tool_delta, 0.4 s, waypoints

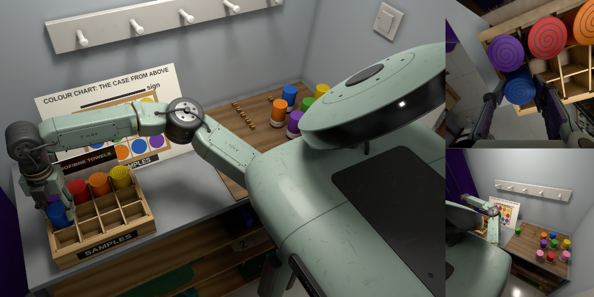R -414 811 527, 1 100 -7, 99 0 12, 49. Base. Camera 1709, 2 73 69, 100 -2 0

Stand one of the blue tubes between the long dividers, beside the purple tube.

R500500509500500500493
